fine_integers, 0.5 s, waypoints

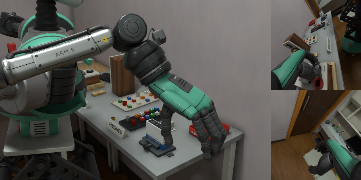R 261 -479 343, 1 -1 -100, 77 -63 1, 60, tips 15 9 124, 21 84 125, 4 84 125, -12 85 122, -27 87 109. L 105 659 113, 1 -2 -100, -74 67 -3, 14, tips 15 -31 124, 23 -61 125, 6 -61 125, -10 -43 56, -22 -42 51. Base. Camera 50 -907 645, 24 89 -39, 96 -27 -3
26128,-47867,34299,28242,13402,11,5993,1517,940,12421,2097,8422,12543,406,8445,12530,-1240,8507,12168,-2744,8654,10937,10480,65877,11275,-12782,28673,-428,1440,1545,-3139,12413,2323,-6073,12548,596,-6085,12501,-1026,-4298,5553,-2190,-4202,5079,0,0,0

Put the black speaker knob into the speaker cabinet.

26123,-47872,34301,28244,13401,13,6045,1521,881,12443,2095,8460,12551,407,8465,12533,-1243,8487,12167,-2743,8659,10935,10400,65817,10647,-12781,28671,-423,1702,1531,-3019,12421,2321,-6279,12521,597,-6295,12477,-1040,-4326,5517,-2114,-4119,5140,6,-3,-1
